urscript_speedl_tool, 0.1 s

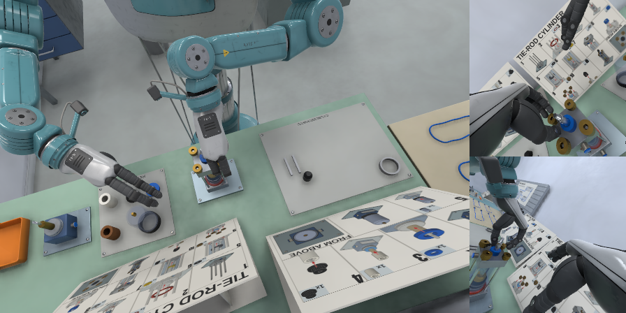R -236 465 169, 46 88 -11, 71 -44 -55, 96, tips 15 -12 123, 21 106 124, 4 106 125. L -90 505 235, 0 100 0, -31 0 95, 27, tips 15 -26 124, 21 -68 126, 5 -68 125. Base. Camera 669, -9 90 43, 99 10 0

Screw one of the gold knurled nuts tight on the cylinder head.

speedl(in_tool([0.000, 0.000, 0.000, 0.00, 0.00, 0.00]), a=5) # right
rq_move(0) # right
set_thumb([0.000, 0.000, 0.000]) # right
set_index([0.000, 0.000, 0.000]) # right
set_middle([0.000, 0.000, 0.000]) # right
speedl(in_tool([-0.001, 0.005, 0.000, -0.01, 0.02, -0.03]), a=5) # left
rq_move(182) # left
set_thumb([0.000, 0.000, 0.000]) # left
set_index([0.000, 0.000, 0.000]) # left
set_middle([0.000, 0.000, 0.000]) # left
set_base([0.000, 0.000, 0.00])
